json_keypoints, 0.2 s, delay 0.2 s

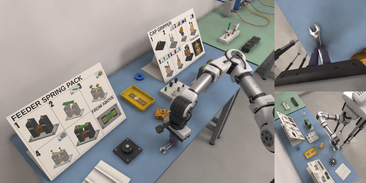R 562 173 895, 0 0 -100, 99 -16 0, 13. Base. Camera 305 697 1736, 48 -53 -69, -74 -67 0
{"arm": {"points": [562.3, 172.3, 1015.5, 545.7, 175.2, 895.5, 578.5, 169.8, 895.5]}, "base": [0.0, 0.0, 0.000]}

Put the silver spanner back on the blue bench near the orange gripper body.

{"arm": {"points": [562.0, 172.2, 1012.3, 536.1, 176.8, 892.3, 587.6, 168.3, 892.2]}, "base": [0.1, 0.2, 0.000]}
